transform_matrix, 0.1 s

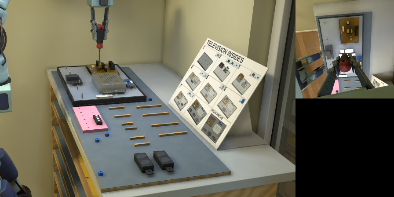R 481 278 230, 0 0 -100, 98 18 0, 30. Base. Camera 57 -1533 644, 32 88 -35, 95 -32 4
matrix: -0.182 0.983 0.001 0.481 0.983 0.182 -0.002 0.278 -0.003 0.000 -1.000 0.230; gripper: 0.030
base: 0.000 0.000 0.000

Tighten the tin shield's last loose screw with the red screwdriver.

matrix: -0.616 0.788 0.003 0.483 0.788 0.616 0.007 0.271 0.003 0.007 -1.000 0.229; gripper: 0.016
